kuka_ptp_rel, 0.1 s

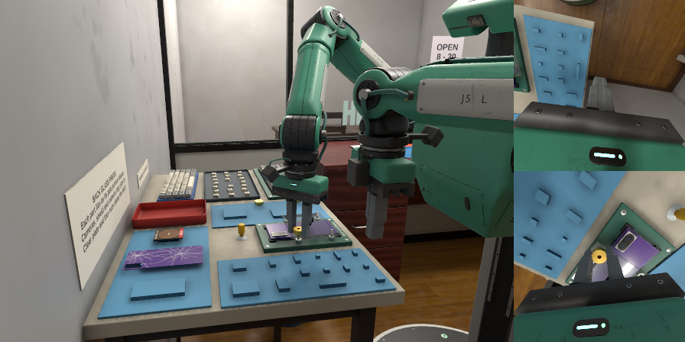R joints 131 -1 -133 99 -44 51 21, 513 47 47, 0 1 -100, 72 -69 0, 22. L joints 124 58 -108 125 110 -89 65, 447 258 137, 1 0 -100, -2 100 0, 0. Torso joints 464. Base. Camera 692 735 377, -12 -95 -27, -99 13 -1

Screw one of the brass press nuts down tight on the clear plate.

R: PTP_REL {A1 0.01, A2 -0.10, A3 -0.02, A4 -0.07, A5 0.01, A6 -0.01, A7 12.03}
R: GRIP(12.5)
L: GRIP(0.4)
